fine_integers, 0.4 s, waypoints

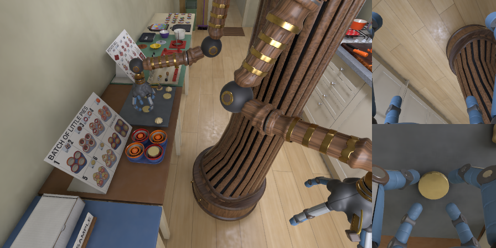R 519 -353 51, 0 0 -100, 91 41 0, 70, tips 0 -45 179, 44 0 179, 0 45 179, -44 0 178. L 110 589 223, 0 0 -100, 97 -25 0, 195, tips 0 110 179, 110 0 179, 0 -110 179, -110 0 179. Base. Camera 580 623 841, -23 -66 -72, -94 34 -1
51872,-35269,5127,-16979,-26385,2,6983,0,-4474,17902,4435,5,17879,-39,4468,17878,-4409,-14,17833,10970,58909,22306,24829,19218,31,19540,0,10970,17885,10981,0,17879,-1,-10982,17880,-10983,0,17879,0,0,0

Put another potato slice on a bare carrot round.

51934,-35339,3004,-16999,-26413,-15,7003,0,-4484,17900,4365,5,17869,-39,4480,17872,-4420,-14,17827,10980,58894,22317,24841,19225,35,19540,0,10970,17885,10981,0,17879,-1,-10982,17880,-10983,0,17879,2,-2,-1
